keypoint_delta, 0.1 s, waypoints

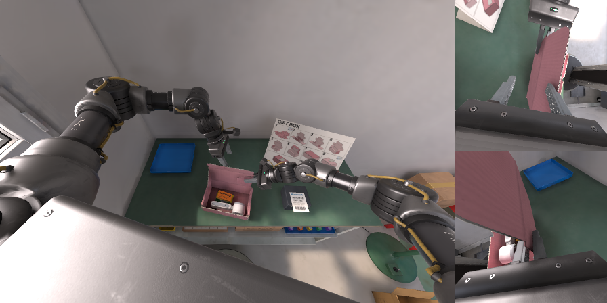R 96 670 364, -77 62 18, 23 0 97, 9. L -2 550 407, 33 94 -8, -24 1 -97, 63. Base. Camera 1626, 0 78 63, 100 0 0

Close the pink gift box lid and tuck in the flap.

R499498502501499507500499498 L491528470505498493507499502 B500500500
